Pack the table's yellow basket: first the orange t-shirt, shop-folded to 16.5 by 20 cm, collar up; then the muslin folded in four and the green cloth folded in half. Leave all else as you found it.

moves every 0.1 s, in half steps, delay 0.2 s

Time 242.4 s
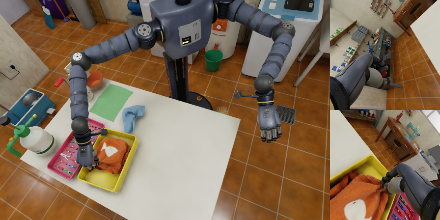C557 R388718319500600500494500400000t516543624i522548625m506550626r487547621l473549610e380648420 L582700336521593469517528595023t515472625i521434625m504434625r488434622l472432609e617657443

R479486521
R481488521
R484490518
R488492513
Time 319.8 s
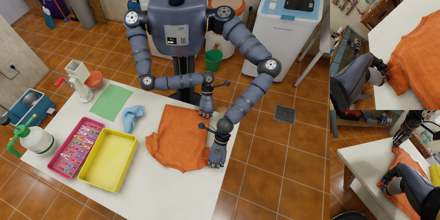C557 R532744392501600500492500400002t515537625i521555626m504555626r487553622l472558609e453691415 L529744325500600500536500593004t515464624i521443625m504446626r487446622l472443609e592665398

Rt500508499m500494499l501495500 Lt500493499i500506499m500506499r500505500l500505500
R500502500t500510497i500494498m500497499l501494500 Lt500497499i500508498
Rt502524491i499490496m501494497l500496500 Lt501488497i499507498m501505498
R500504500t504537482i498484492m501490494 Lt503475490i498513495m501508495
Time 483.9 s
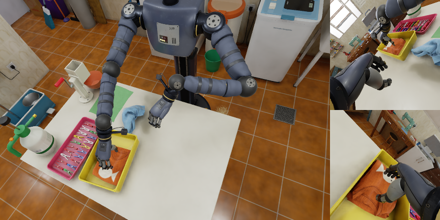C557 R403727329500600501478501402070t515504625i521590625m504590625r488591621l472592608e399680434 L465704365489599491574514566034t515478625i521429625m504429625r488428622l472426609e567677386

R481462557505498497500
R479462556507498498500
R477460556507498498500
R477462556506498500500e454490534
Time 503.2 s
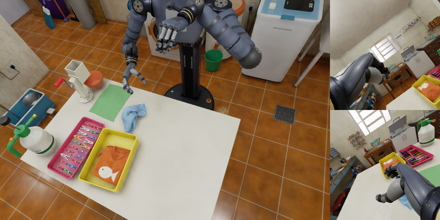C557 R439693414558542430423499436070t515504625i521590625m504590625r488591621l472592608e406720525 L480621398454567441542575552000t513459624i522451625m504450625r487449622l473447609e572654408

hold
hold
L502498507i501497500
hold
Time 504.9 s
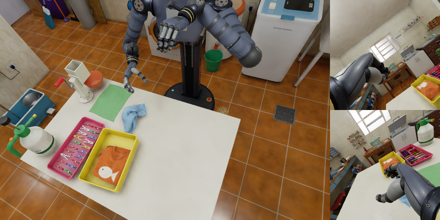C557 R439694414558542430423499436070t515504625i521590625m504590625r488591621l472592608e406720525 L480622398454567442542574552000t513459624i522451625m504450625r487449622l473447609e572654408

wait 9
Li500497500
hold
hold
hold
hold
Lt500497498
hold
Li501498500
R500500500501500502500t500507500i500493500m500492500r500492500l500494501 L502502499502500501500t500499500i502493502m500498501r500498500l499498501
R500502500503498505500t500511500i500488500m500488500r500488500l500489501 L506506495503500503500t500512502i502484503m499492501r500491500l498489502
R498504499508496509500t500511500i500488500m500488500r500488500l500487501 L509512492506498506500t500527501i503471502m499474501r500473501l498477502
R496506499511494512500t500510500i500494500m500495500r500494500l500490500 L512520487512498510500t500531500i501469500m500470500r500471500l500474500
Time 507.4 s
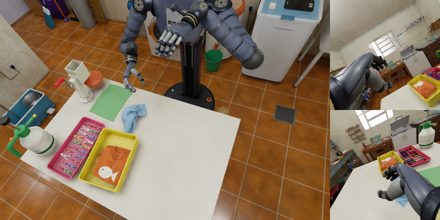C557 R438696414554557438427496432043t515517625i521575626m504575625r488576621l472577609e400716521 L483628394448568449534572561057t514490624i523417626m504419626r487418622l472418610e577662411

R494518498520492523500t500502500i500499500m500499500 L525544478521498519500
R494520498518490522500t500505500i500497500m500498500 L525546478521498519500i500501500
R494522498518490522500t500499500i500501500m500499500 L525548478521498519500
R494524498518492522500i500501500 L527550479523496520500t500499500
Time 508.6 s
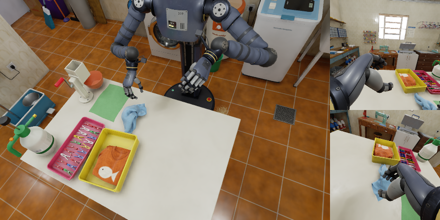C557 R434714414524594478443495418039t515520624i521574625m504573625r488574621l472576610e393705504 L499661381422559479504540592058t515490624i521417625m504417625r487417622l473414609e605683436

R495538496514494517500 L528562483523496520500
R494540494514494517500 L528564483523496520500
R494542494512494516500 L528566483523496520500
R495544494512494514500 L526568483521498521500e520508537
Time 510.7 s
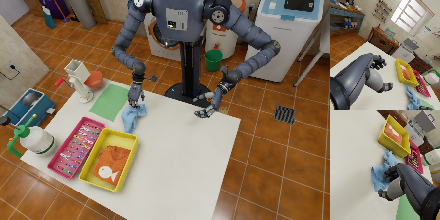C557 R433737416503600505454506411039t515520624i521574625m504573625r488574621l472576610e396706500 L513693374406534493492500600058t515490624i521417625m504417625r487417622l473414609e616688454

R503522505
R501520498
R499516496
R499512498
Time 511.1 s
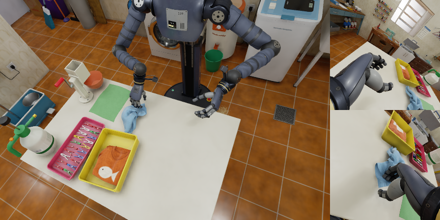C557 R434741418504600507455508411039t515520624i521574625m504573625r488574621l472576610e397707501 L513693374406534493492500600058t515490624i521417625m504417625r487417622l473414609e616688454

hold
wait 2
R500502500
R500506500
hold
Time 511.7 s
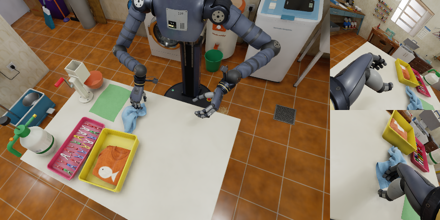C557 R434743417504600507455508411039t515520624i521574625m504573625r488574621l472576610e397708502 L513693374406534493492500600058t515490624i521417625m504417625r487417622l473414609e616688454

R500504500
hold
R499504502
hold
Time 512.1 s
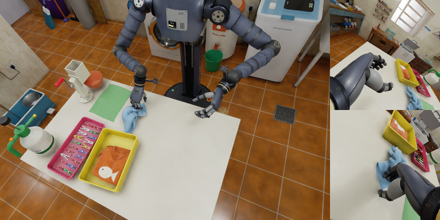C557 R434744417504600507455508411039t515520624i521574625m504573625r488574621l472576610e397708502 L513693374406534493492500600058t515490624i521417625m504417625r487417622l473414609e616688454

hold
R501506504
R505506512
R511506520
R513504525
R517504528
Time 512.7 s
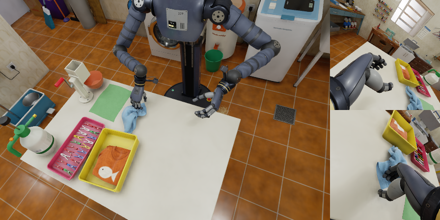C557 R434744419504600506455507411039t515520624i521574625m504573625r488574621l472576610e397708503 L513693374406534493492500600058t515490624i521417625m504417625r487417622l473414609e616688454

R517504532i500499500
R519504535
R520502537i500498500
R522502538 L500500500
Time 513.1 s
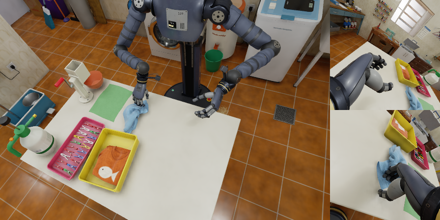C557 R438744424504600506455508411039t515520624i521574625m504573625r488574621l472576610e397710506 L513693374406534493492500600058t515490624i521417625m504417625r487417622l473414609e616688454

R522502538
R521502540
R522502538
R521500535
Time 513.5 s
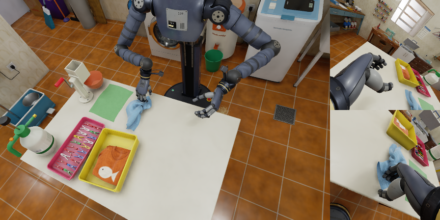C557 R442744432504600507455508411038t515520624i521573625m504573625r488574621l472576610e398712510 L513693374406534493492500600058t515490624i521417625m504417625r487417622l473414609e616688454

R519502535
R517502532
R516500530i500500501
R515502526
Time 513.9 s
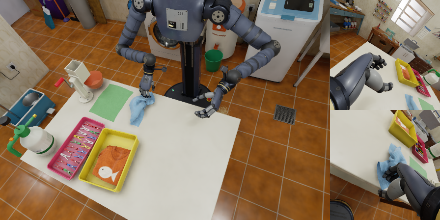C557 R447744440504600507455508411038t515520624i521573625m504573625r488574621l472576610e399714514 L513693374406534493492500600058t515490624i521417625m504417625r487417622l473414609e616688454

R513502521
R509502513
R505504506i500500499
hold
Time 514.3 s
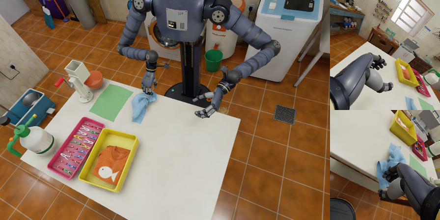C557 R450744445504600507455508411039t515520624i521574626m504573625r488574621l472576610e400715515 L513693374406534493492500600058t515490624i521417625m504417625r487417622l473414609e616688454

hold
R500502500
hold
Ri500499500
R499498502500500500500t500491500i500509500m500510500r500509500l500509500
R501492504495498503500t500485500i500518500m500516500r500514500l501513500
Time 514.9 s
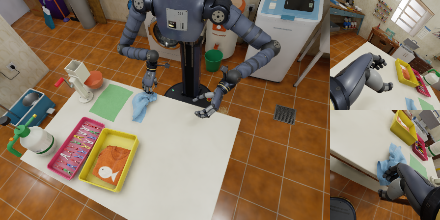C557 R450744445504600507455508411039t515520624i521574625m504573625r488574621l472576610e400715515 L513693374406534493492500600058t515490624i521417625m504417625r487417622l473414609e616688454

R502488507488498507500r500514500
R503486511483496509500i500507500
R502490513478496510500l500503499
R504496516474496511500
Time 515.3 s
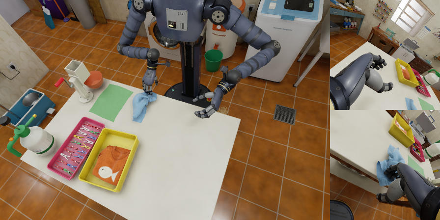C557 R450742446500600499456499410069t515506624i521591625m504589625r488589622l473589609e399715517 L513693374406534493492500600058t515490624i521417625m504417625r487417622l473414609e616688454

R504502516471494512500
R502504515471494512500
R502506515471494512500e488494534
R502508515471494512500e488492532
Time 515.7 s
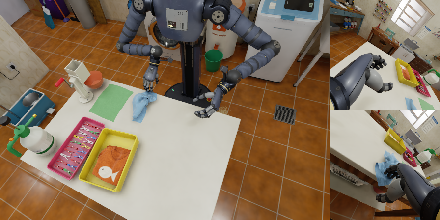C557 R450741449491597479461477411070t515505624i521590625m504589625r488590621l473591608e398715525 L513693374406534493492500600058t515490624i521417625m504417625r487417622l473414609e616688454

R500508513471494512500
R501508511469494512500
R501508511469494512500
R499508510469494512500
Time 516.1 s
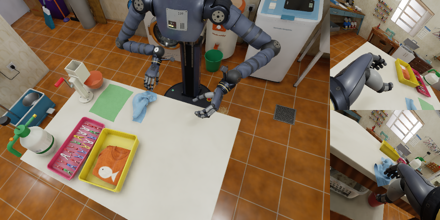C557 R450743451484589458468455417070t515505624i521590625m504589625r488590621l473592608e396713533 L513693374406534493492500600058t515490624i521417625m504417625r487417622l473414609e616688454

R499510510470496510500
R500510508470496510500
R500510508470494510500e497498510
R500510508470494510500e499498504
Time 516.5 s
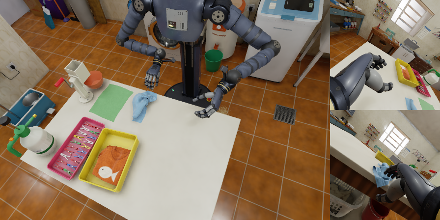C557 R450744452479576438475435428070t515505624i521590625m504589625r488590621l473592608e396713538 L513693374406534493492500600058t515490624i521417625m504417625r487417622l473414609e616688454

R498510506470494510500
R498512506470494510500
R498514508470494508500
R498514506470494508500
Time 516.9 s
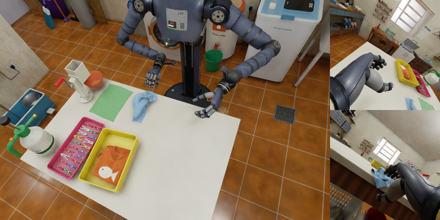C557 R450746453477558422484419444070t515505624i521590625m504589625r488590621l473592608e396713539 L513693374406534493492500600058t515490624i521417625m504417625r487417622l473414609e616688454

R499512504470494508500
R499512504473494506500
R499510504480496504500
R499506502487498502500
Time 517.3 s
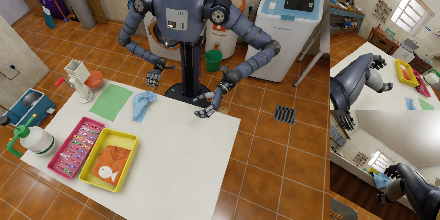C557 R450748454478539410491408462070t515505624i521589625m504589625r488590621l473592608e398715538 L513693374406534493492500600058t515490624i521417625m504417625r487417622l473414609e616688454

R498504499491498502500
hold
hold
hold
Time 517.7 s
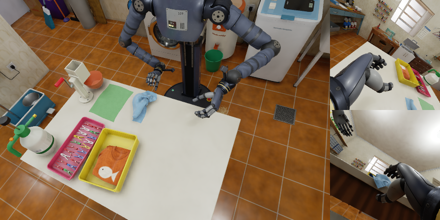C557 R449748454479532407493405469070t515505624i521589625m504589625r488590621l473592608e399716537 L513693374406534493492500600058t515490624i521417625m504417625r487417622l473414609e616688454

R500500500498500501500
R499502498496502501500
R500502494493502502500
R498502491491504503500
R497502489489504503500
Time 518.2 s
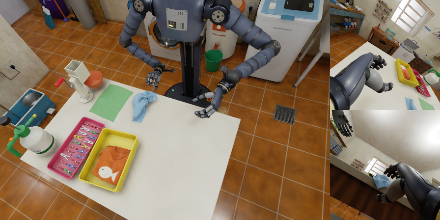C557 R449749453479529407493404471070t515505624i521589625m504589625r488590621l473592608e401717536 L513693374406534493492500600058t515490624i521417625m504417625r487417622l473414609e616688454

R498502485487506502500
R497502482486508504500
R496500480486508504500
R496500480489506503500
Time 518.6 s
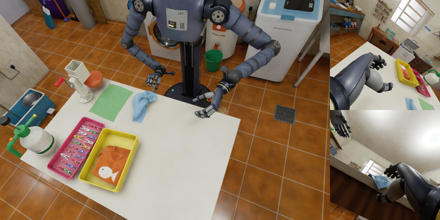C557 R449749450475520405495402480070t515505624i521589625m504589625r488590621l473592608e405720533 L513693374406534493492500600058t515490624i521417625m504417625r487417622l473414609e616688454

R496500480491506502500
R496500484493506502500
R499500489
R499500496499502502500
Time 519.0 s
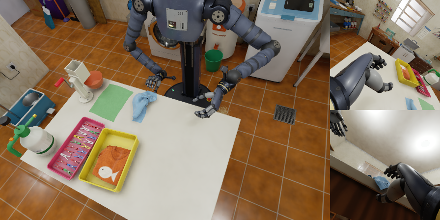C557 R448748446470512406496401489070t515505624i521589625m504589625r488590621l473592608e408722530 L513693374406534493492500600058t515490624i521417625m504417625r487417622l473414609e616688454

R500500500500502500500
hold
hold
Rt500505500i500496500m500496500r500496500l500494501
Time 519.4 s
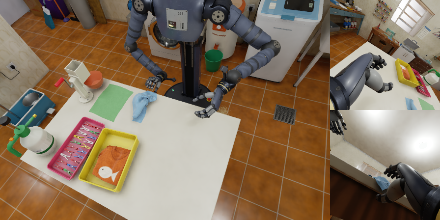C557 R447748445468511406497401490070t515505624i521589625m504589625r488590621l473592608e409722529 L513693374406534493492500600058t515490624i521417625m504417625r487417622l473414609e616688454

R498500499t500506500i500495500m500495500r500495500l500493501
Rt500506500i500495500m500495500r500495500l500493501
Rt500505500i500495500m500495500r500495500l500495500
Rt500505500i500495500m500495500r500495500l500496500
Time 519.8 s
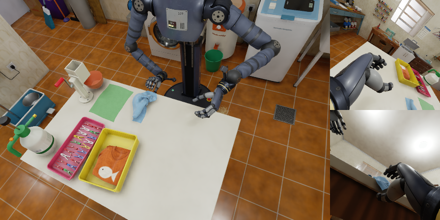C557 R447748445468511406497401490060t515510624i521585625m504585625r488585621l473585609e409722529 L513693374406534493492500600058t515490624i521417625m504417625r487417622l473414609e616688454

Rt500504500i500495500m500495500r500495500l500496500
Rt500504500i500495500m500495500r500495500l500496500
Rt500504500i500495500m500495500r500495500l500496500
Rt500504500i500495500m500496500r500495500l500496500
